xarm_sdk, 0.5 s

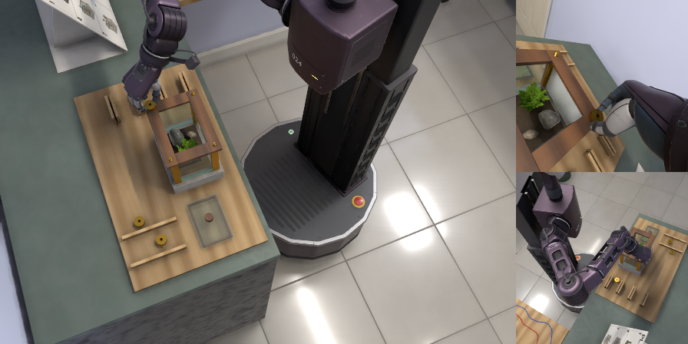R 460 -149 1038, 0 0 -100, 99 10 0, 11, tips 12 21 105, 13 53 106, 6 38 58, -8 33 53, -18 34 48. Base. Camera 697 476 2066, -28 -31 -91, -77 64 2
arm.set_servo_cartesian([459.8, -149.1, 1037.9, -179.9, 0.0, 95.9])
arm.set_gripper_position(119)
arm.move_thumb(12.3, 21.3, 105.0)
arm.move_index(13.2, 52.6, 105.6)
arm.move_middle(5.8, 37.8, 58.1)
arm.move_ring(-7.9, 33.5, 53.2)
arm.move_little(-18.0, 33.6, 48.2)
base.move(0.0, 0.0, 0.0)

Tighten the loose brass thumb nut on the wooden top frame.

arm.set_servo_cartesian([459.6, -148.3, 1038.5, -179.9, 0.0, 95.9])
arm.set_gripper_position(149)
arm.move_thumb(0.0, 20.9, 105.1)
arm.move_index(23.8, 53.9, 105.7)
arm.move_middle(5.7, 37.7, 57.8)
arm.move_ring(-7.9, 33.5, 52.9)
arm.move_little(-17.7, 33.6, 47.8)
base.move(-0.3, -0.1, 0.0)
